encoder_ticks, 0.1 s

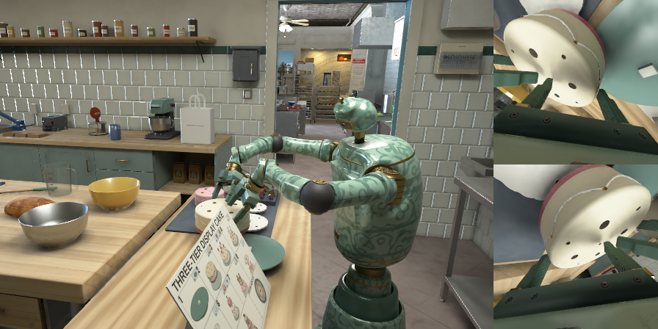R joints 106 29 -94 87 107 -54 43, 635 -26 144, 38 55 -75, -55 78 29, 102. L joints 107 36 -92 109 89 -83 118, 585 97 143, 55 -19 -81, -18 92 -34, 84. Torso joints 257. Base. Camera 598 1285 637, -5 -97 -26, -100 5 1
3252,2376,976,3032,3260,1430,2543,102,3263,2461,1003,3288,3058,1109,3395,84,257,0,0,2048

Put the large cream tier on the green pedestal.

3248,2363,981,3043,3263,1441,2546,98,3255,2482,1012,3311,3041,1130,3387,80,258,0,0,2048
